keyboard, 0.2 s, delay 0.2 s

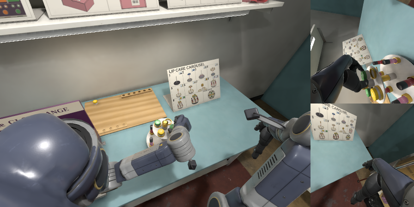R 345 409 224, 0 100 0, 56 0 83, 96, tips 15 -12 123, 21 106 124, 4 106 125, -13 107 122, -28 104 102. L 88 531 363, -42 71 56, -80 0 -60, 15, tips 15 -25 124, 15 -65 126, 7 -45 63, -10 -42 56, -22 -42 51. Base. Head 34 45. Camera 728, 0 71 70, 100 0 0

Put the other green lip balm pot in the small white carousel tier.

L> x15
